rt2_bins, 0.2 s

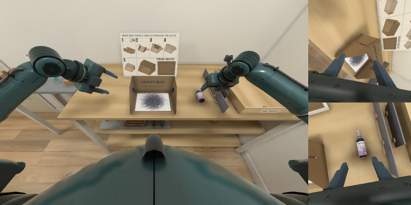R 512 -286 913, 45 0 -89, 0 -100 0, 60. L 475 197 974, 52 -39 -76, 56 -52 65, 70. Base. Head 0 49. Camera 108 0 1266, 66 0 -75, 0 -100 0

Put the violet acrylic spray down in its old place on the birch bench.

1 128 128 128 128 128 128 116 128 128 128 128 128 128 92 128 128 128 128 128
